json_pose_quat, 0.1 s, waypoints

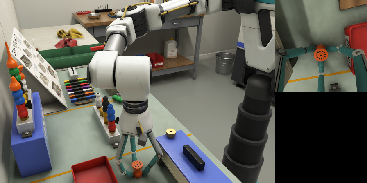R 567 36 11, 0 0 -100, 66 -75 0, 28, tips 0 -22 199, 18 11 199, -15 9 199. Base. Camera 796 452 510, -44 -77 -47, -87 50 -1
{"arm": {"position": [0.567, 0.036, 0.011], "rotation": [0.000, 0.936, 0.352, 0.000], "gripper": 0.028, "thumb": [0.000, -0.022, 0.199], "index": [0.018, 0.011, 0.199], "middle": [-0.015, 0.009, 0.199]}, "base": [0.000, 0.000, 0.000]}

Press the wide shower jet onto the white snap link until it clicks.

{"arm": {"position": [0.567, 0.037, 0.011], "rotation": [0.006, 0.936, 0.353, -0.004], "gripper": 0.036, "thumb": [0.000, -0.027, 0.199], "index": [0.022, 0.013, 0.199], "middle": [-0.017, 0.010, 0.199]}}
